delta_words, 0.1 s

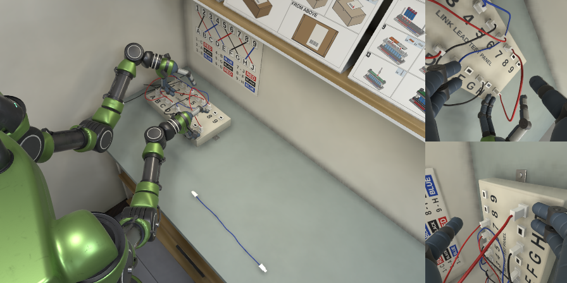R -50 1119 1063, 57 59 57, -42 81 -42, 88, tips 0 -52 145, 12 53 146, -12 52 146. L -125 1042 1188, 51 86 0, 86 -51 -8, 86, tips 0 52 145, 12 -51 146, -12 -52 146. Base. Camera 1218, 0 76 65, 100 0 0

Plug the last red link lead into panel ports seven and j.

R left 4 up 4 near 4 tipaway 0 open 17t500500500i500517497m500517497 L away 1 tipaway 0 close 1t500500500i500500500m500500500 B500500500
